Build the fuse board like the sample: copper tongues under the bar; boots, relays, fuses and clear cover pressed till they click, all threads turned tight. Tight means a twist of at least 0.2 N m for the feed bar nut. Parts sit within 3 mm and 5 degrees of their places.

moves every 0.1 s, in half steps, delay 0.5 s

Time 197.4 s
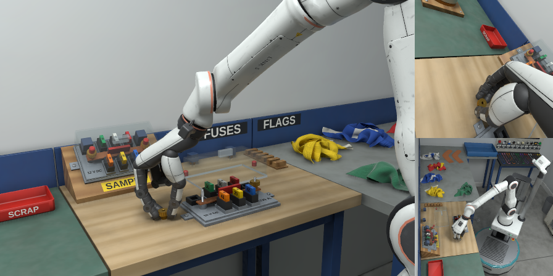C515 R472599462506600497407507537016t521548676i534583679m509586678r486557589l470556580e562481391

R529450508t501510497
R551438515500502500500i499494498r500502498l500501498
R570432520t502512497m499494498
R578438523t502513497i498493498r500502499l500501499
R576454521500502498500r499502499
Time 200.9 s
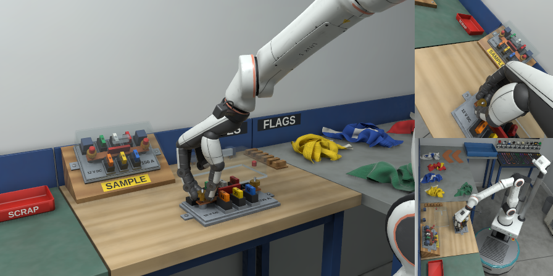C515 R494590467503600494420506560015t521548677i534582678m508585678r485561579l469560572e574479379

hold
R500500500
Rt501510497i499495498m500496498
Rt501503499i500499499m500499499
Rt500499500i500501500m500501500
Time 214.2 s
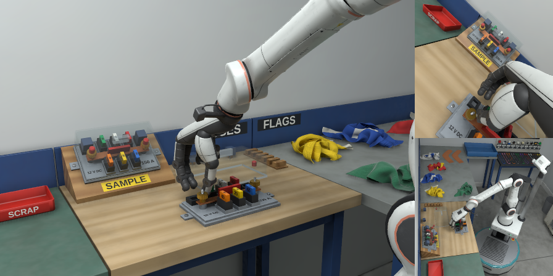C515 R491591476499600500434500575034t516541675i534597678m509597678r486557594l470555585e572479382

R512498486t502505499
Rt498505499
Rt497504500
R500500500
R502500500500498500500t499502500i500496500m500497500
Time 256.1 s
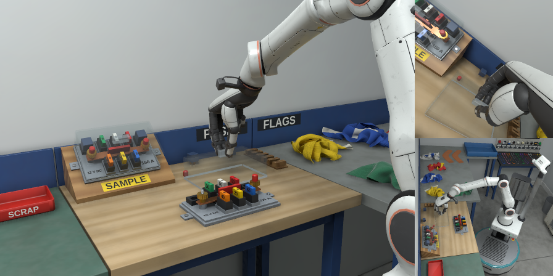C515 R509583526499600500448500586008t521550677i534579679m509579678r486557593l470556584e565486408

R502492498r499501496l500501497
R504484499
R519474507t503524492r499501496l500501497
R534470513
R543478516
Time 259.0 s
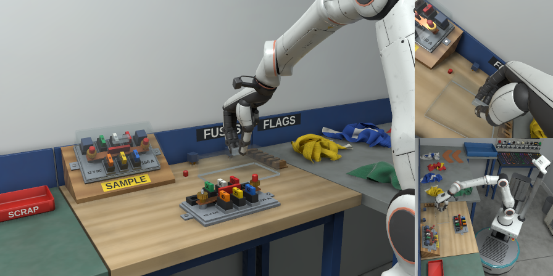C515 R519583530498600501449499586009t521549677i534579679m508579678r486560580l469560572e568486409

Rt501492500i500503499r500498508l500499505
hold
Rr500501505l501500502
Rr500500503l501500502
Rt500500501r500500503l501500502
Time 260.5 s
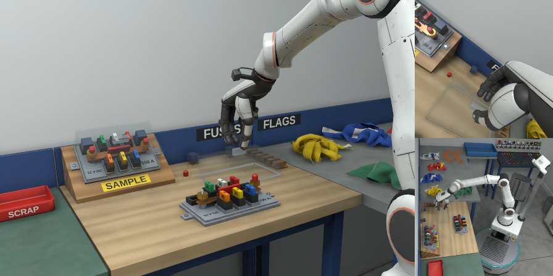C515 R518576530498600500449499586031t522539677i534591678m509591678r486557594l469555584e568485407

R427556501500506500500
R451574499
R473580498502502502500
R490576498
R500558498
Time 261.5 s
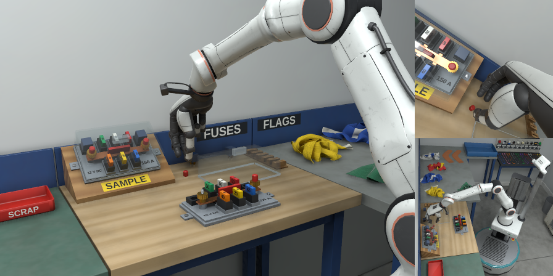C515 R481589531500600499460501592028t522541677i534591678m509591678r486557594l470555584e551495419

hold
hold
R502510500t499503500i500499501m500497500
R502520500t499506500i500496501m500495500
R502522498m500495500
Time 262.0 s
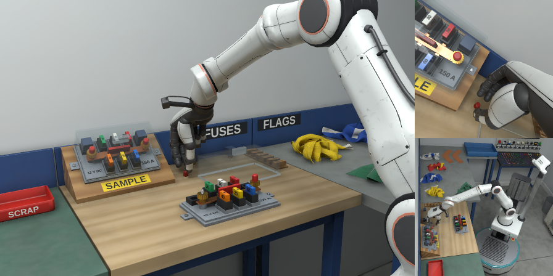C515 R481595531500600500460500592028t522541677i534591678m509591678r486557594l470555584e550496420

R502512498t500506500i500493500m500495500
R502504498t500505500i500493500m500495500
R502500498t500505500i500493500m500495500
Rt500505500i500493500m500495500
Rt500506500i500493500m500495500
Rt500501500i500497499m500495500
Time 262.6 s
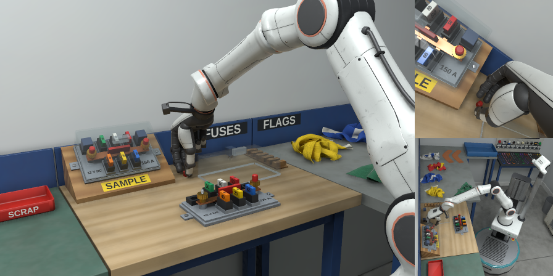C515 R481599531500600499460500592019t521547677i534588679m509586678r486557594l470555584e550496421

Rt500503499i499496498m500499499
Rt501507497i499495498m500498498r500500499
Rt502512496i499494498m500498498r500500496l500501497
Ri498493498m500496498l501501496
Rr500500496
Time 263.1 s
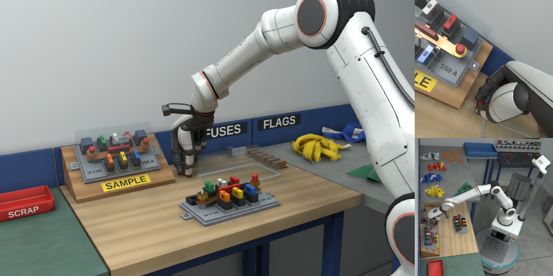C515 R481599531500600500460500592005t521552678i535579680m509579679r486557594l470555584e549497421

Rr500500496l501501496
R500496498t502510497r500500496
R500486498r500501496l500501497
R502472498t502511497i498492497r500501496l500501497
R503448491r500501496l500501497
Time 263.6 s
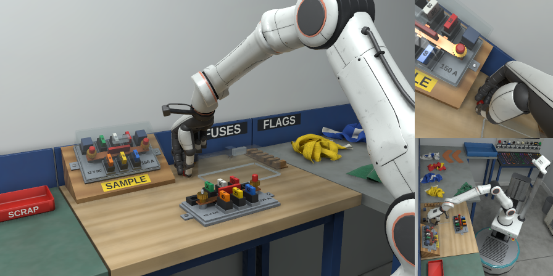C515 R481599531500600500460500592003t521554676i534578679m509578678r486557590l470556581e549497421

R505426481498496500500r499501496l500501497
R510416456498490500500
R518418433500486500500r499501497l500501498
R522436408500482500500
R525458395498480500500r500502498
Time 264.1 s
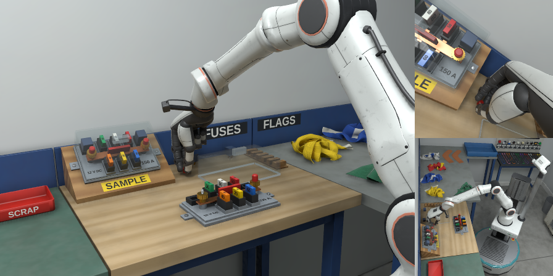C515 R481594531500600500460500592003t520554677i534578679m509578677r486558584l470558575e551495419

R525474387498476498500
R525482383498476498500
R525488385498476498500
R527490383496476499500
R526498389496478501500
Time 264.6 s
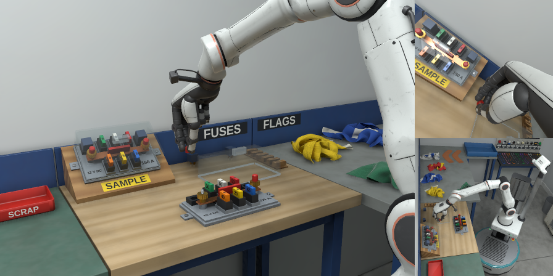C515 R485576514499600500450499586003t520554677i534578679m509578677r486559580l469559573e558486406

R524510393496478501500
R518532416496482499500
R512550446496488499500
R506548473
R503532491
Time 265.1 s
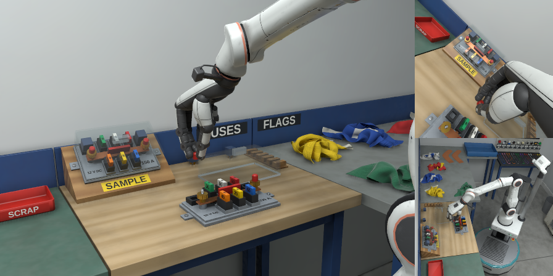C515 R492572481499600501431498572003t520554677i534578679m509578677r486560579l469559572e575478378

R500516500
hold
hold
hold
hold
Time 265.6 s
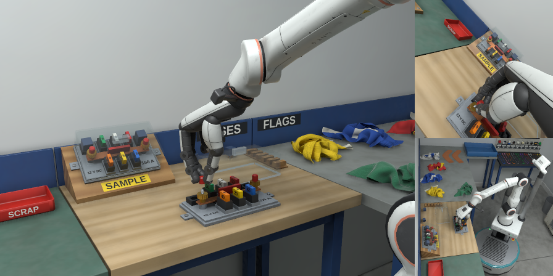C515 R494581467499600500424499565003t520554677i534578679m509578677r486560579l469559572e579478371

hold
R500500500
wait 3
R502502500
R502508500
R502514500t504511497r500501500
R502518500
R502512498
hold
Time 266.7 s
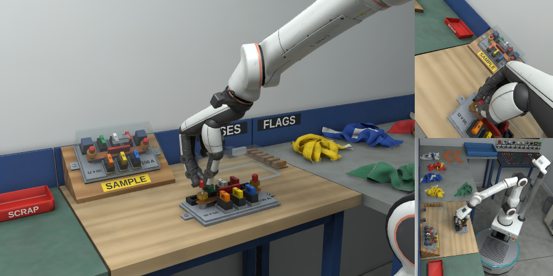C515 R494583467499600499424500565003t520554677i534578679m509578677r486560579l469559572e579478373

R500498500
hold
Rt502508498i499493498m500497499
Rt501503499i500498499m500499499
Rt500499500i500501500m500501500
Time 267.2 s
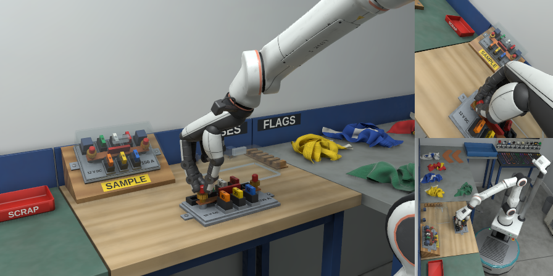C515 R495586467499600499424500565003t521554677i534579679m509578677r486561580l469559572e578478374

Rt500499500i499502500m500502500
Rt500498500i499502500m500502500
Rt500498500i499502500m500503500
Rt500495500i500507500m500506500r500499502l500499502
Rt500495500i500507499m500507500r500496505l500500504
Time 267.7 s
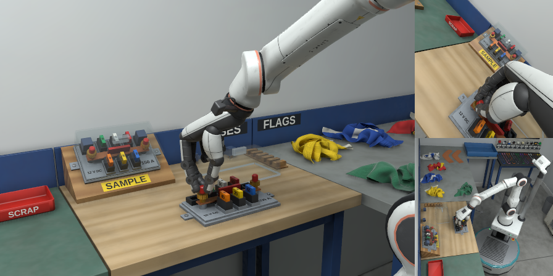C515 R495586468499600499424500565004t521553677i535579679m509578677r486561580l469559572e578478374

Rt500497500i500504499m500504500r500497509l501497507
Rr500500506l501498504
Ri500499500r500500504l501496505
Rr500499504l501499505
Rr500498504l501499505
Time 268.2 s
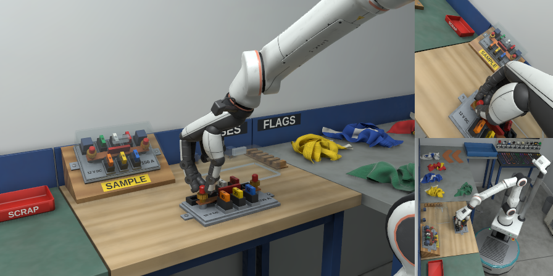C515 R495586468499600499424500565011t521550677i534583679m509583677r486560580l469559573e578478374

R500494500r500500503
R500488500r500500502
R500486498
R500486498
Rr499501501
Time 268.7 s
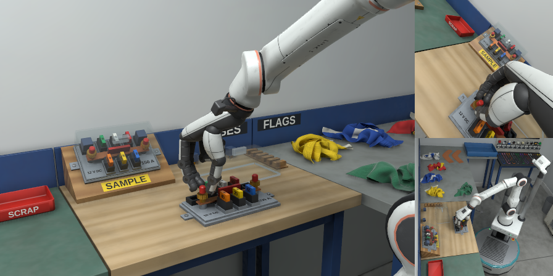C515 R495586468499600499424500565018t521547677i534587678m509587677r486557589l470555581e578478374

hold
hold
hold
Rt500504500i500497500m500498501
Rt500506500i500495500m500496501
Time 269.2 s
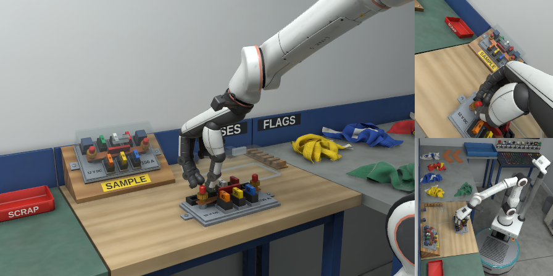C515 R495583467499600499424500565018t521547677i534586678m509587677r486556593l470555584e578478373

R502498500t500506500i500495500m500495500
Rt500506500i500494500m500494500
Rt500505500i500494500m500494500
Rt500505500i500494500m500495500
Rt500505500i499494500m500494500
Rt501506498i499496499m500496498r500500499
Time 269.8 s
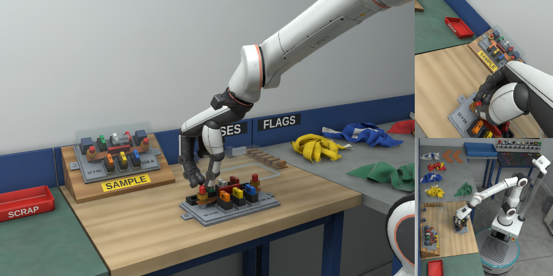C515 R495583467499600499424500565009t521552677i534582678m509583678r486557594l470555584e579478373

R502502500t502523491i497489495m499489494r500500497l500501497
R502506500t504534485i496484493m499484491r500500496l501500496
R500508498t507551471i493474487m498476486r500500496l501501496
R500514498r500500496l501501496
R500522498r500501496
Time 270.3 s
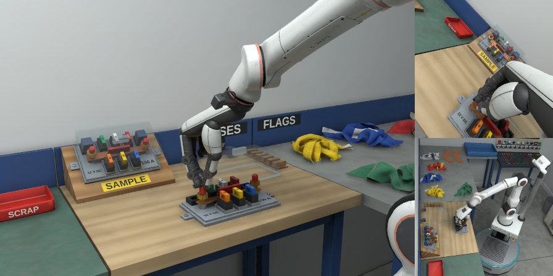C515 R495583467499600499424500565000t521559677i534575679m509575678r486557594l470555584e579478373

R500528500t507546474i493477489r500501496l501501497
R498532502500500498500t507545475i493478489m499479488r500501496l500501497
R498534502r500501496l500501497
Rr500501496l500501497
Rt508546474i494477488l500501497
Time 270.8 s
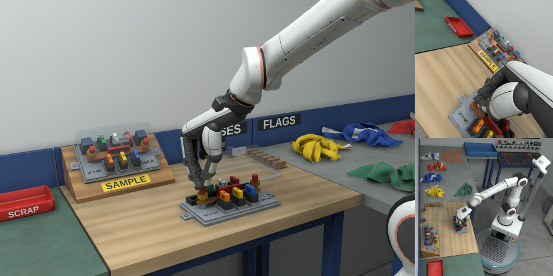C515 R495584467499600500424499565000t521564675i534572677m508572676r486557588l470557579e578478373

Rr499502498l500501498
Rt508545475i494477489
Rt507544475i492480490r499502499
R496530503m500480488
R497520505t506531485i496487494m500487492r500500502l501499502
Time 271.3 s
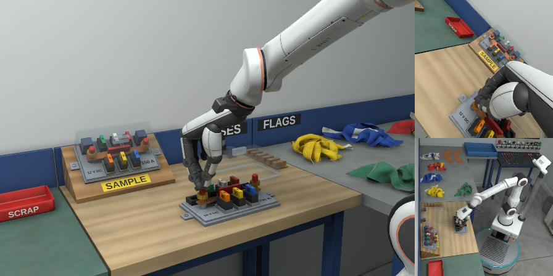C515 R495585467499600500424499565000t520564675i533572677m507571676r486558582l469558574e578478373

R494508503t502504497i497502499m501502499r501496505l502496505
R494502503t500485501i499513501m501513501r500498507l501497510
R496498503t501483502i501513501m502514502
Rt501482503i501511502r500500503l500500506
R500502500t500491501m501504501r500500503
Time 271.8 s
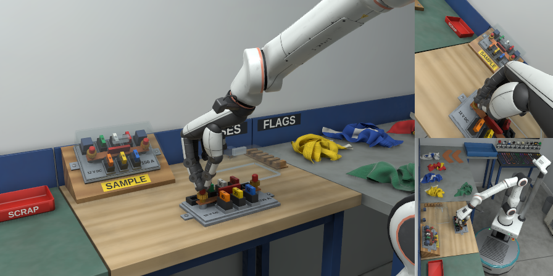C515 R495585467499600500424499565000t521565675i535570677m507571676r485560580l469559573e578478373

R500510500t500499500i499501500r500500503l501500502
R502516498r500500503
Rr500500503
R500502500
Rr500499502
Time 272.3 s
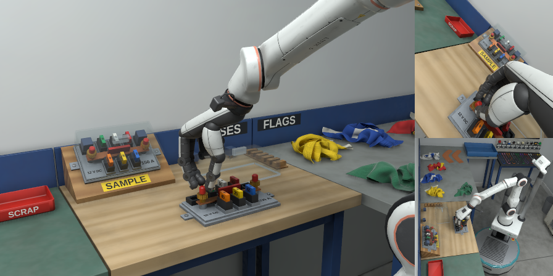C515 R495584468500600499424500565017t522547677i534585678m508585678r486558588l469556583e578479373

hold
Rt500502500i500497500m500498500
Rt500504500i500495500m500495500
Ri500495500
Rt500504500i500494500m500495500
Rt500504500i500500499m500495500
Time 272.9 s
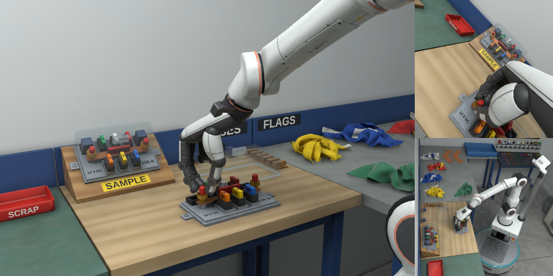C515 R495587467500600499424500565016t522547676i533585678m509585678r486557593l470556585e578478374

Ri500500499m500495500
Rt500502499i499496499m500499499
Rt500505498i499493499m500498498r500501497l500500497
Rt500507497i499492498m500497497r500500496l501500496
Ri499494498m500497498r500500496
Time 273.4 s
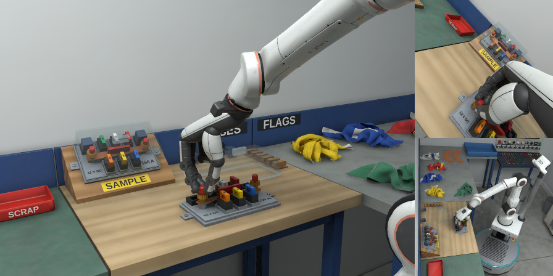C515 R495587467500600499424500565007t522552676i534580679m509580678r486557594l470556585e578478374

Rt501507498i499494498m500497498r500500496l501501496
Rr500500496
Rr500501496l501501497
Rr500501496l500501497
R500496498
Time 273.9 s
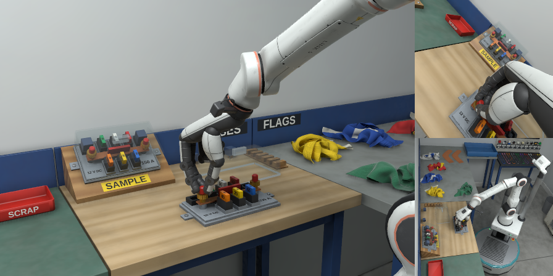C515 R495587467500600499424500565004t522553676i534579678m509579677r486557591l470556582e578478374

R500494498r499501496l500501497
R500492500
Rt501509497i498494498m500495498r499501497l500501497
Rt501510497i498493498r500502498
Rt501511497r500502498l500501498
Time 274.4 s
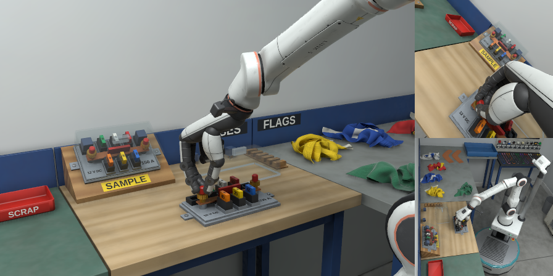C515 R495587467500600499424500565004t522553676i534579678m509579677r486558585l470557577e578478374

Rm499495498r500502499
Rt501508497i499495498m499496498
Rt500503499i500498499m500499499r500499500
R502498500t500499500i500501500m501501500l500499501
Rt500499500i500502500m501502500
Rt500498500i499502500m500502500
